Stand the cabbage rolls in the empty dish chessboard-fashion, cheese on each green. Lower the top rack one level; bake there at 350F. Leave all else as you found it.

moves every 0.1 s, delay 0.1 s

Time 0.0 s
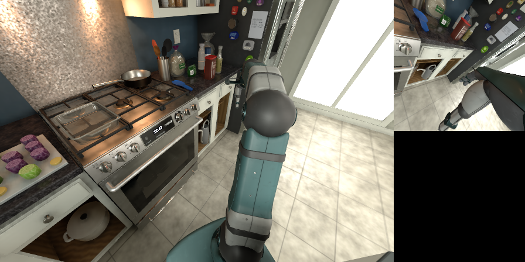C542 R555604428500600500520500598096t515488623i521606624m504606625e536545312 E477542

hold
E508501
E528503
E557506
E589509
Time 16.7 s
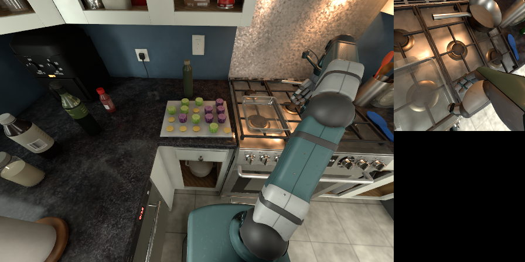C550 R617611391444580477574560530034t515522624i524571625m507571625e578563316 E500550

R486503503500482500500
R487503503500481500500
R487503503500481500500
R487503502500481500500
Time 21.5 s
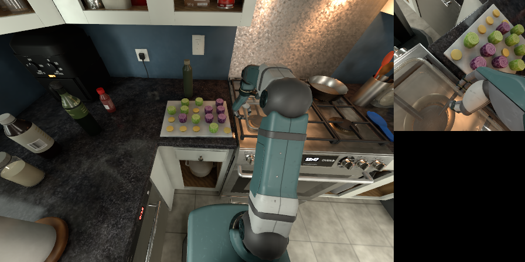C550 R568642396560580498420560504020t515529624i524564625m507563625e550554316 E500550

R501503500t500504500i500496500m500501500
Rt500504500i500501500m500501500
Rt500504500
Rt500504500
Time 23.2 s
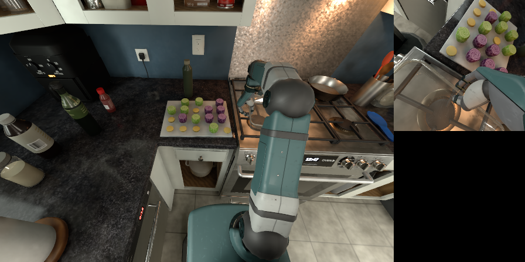C550 R574638396558580483423560522002t516543622i524559625m507560624e553556318 E500550

R521497502500523500500
R521498502500523500500
R521498501500522500500
R521498501500522500500
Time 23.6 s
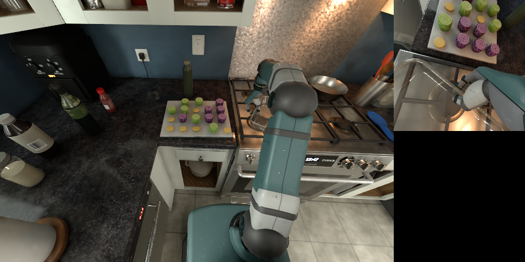C550 R584638396547580463437560550002t516543622i524559625m507560624e559559320 E500550

R521497502500522500500
R521498501500522500500t503525487m498482491
R519498500500521500500
R515501500499516500500
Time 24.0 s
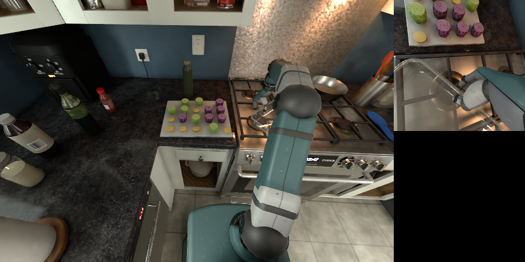C550 R592638397535580451455560566002t516543622i524559625m508560624e563562322 E500550

R510504501499511500500
R505503500
R501500499498501500500
hold
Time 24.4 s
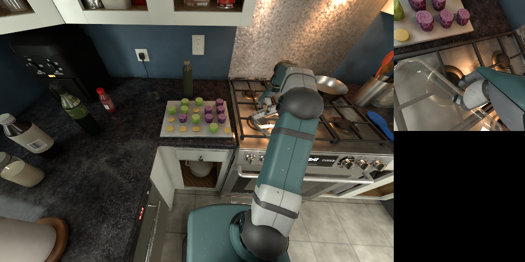C550 R596640397525580446467559574002t517543622i525559624m510560624e566564323 E500550

R499498500497500499500
Rt503524488m495481490
hold
hold
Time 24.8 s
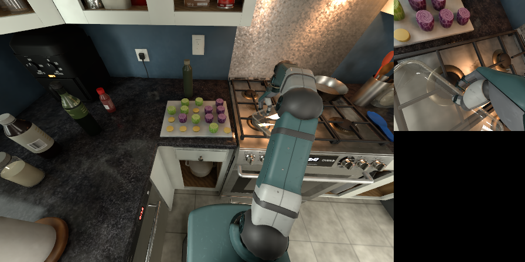C550 R596640397525580445467560573002t517543622i525559624m510561624e566565323 E500550

hold
hold
R498497499
R498497499497500499500
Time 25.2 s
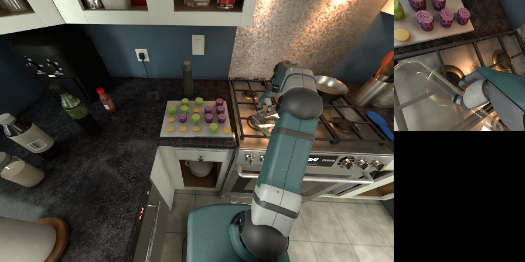C550 R596640397525580446467560573002t517542622i525559624m510560624e566564323 E500550

Rm495480489
hold
hold
R499500500497504499500m501483491
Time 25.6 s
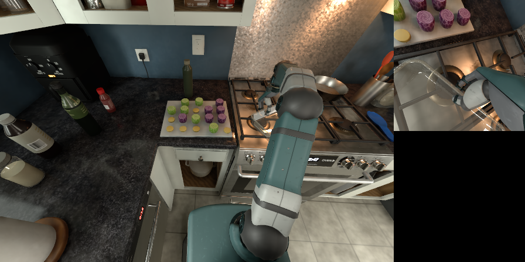C550 R596640396525580446467560573002t516542622i524559624m504560624e566564323 E500550

R500503500497507499500
R500505500498506499500
R500506499500503500500t502518492i497488495m501487493
Rt500506498i499496499m500495498
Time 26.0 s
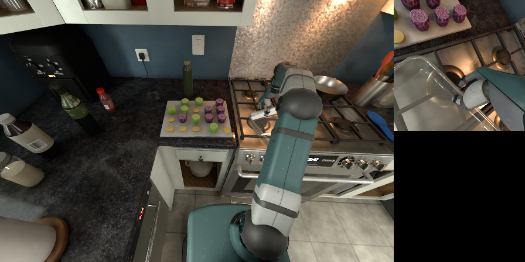C550 R596642396521580444472560575002t517542622i524560625m504559624e567565323 E500550

R499500499t500499500i500501500m499501500
Rt501497500i501503500m499503500
Rt501496500i500505500m499505500
Rt500484501i500513501m501513501
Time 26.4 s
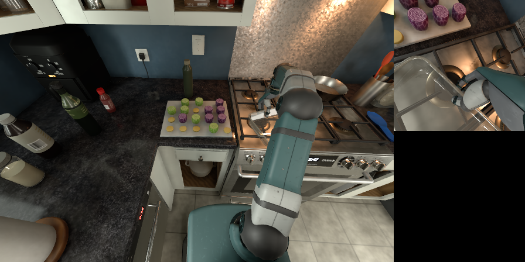C550 R596642397521580444473560575006t516540623i524561625m504561624e567565324 E500550

Rt499484502m502510501
Ri500505500m502505500
Rm502500500
Rm501500500
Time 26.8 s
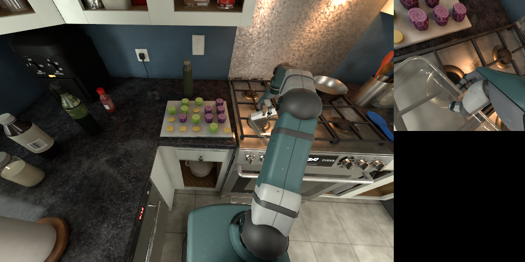C550 R596642396521580443473560575033t516523624i524571625m505571625e567565324 E500550

hold
R500499500i500500501
R500497500
R500495500
R500493501
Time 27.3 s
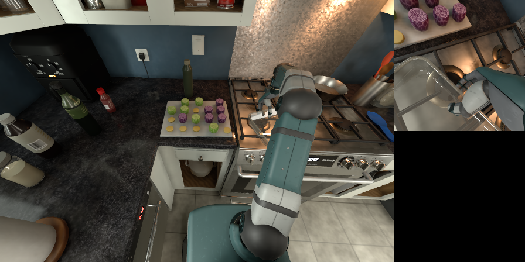C550 R596642396521580443473560575034t515523624i524571626m506571625e567565324 E500550

R499486502
R498479503500499500500
R498474504
R499473504
